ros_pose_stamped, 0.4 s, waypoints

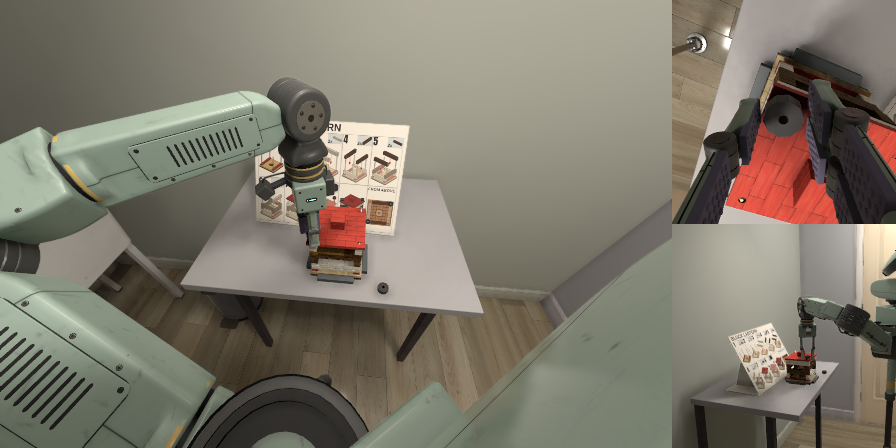R 544 -165 968, 0 0 -100, 97 -24 0, 32. Base. Head -30 45. Camera 226 -41 1331, 61 -35 -71, -50 -87 0
pose: {position: {x: 0.5441, y: -0.1646, z: 0.9683}, orientation: {x: 0.788, y: 0.616, z: -0.001, w: 0.001}}
gripper: {position: 0.0322}
base: {forward: 0.0000, left: 0.0000, turn_left: 0.000}
head: {pan: -0.522, tilt: 0.787}

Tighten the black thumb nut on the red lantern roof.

pose: {position: {x: 0.5440, y: -0.1648, z: 0.9684}, orientation: {x: 0.787, y: 0.617, z: -0.001, w: 0.001}}
gripper: {position: 0.0192}
head: {pan: -0.520, tilt: 0.786}
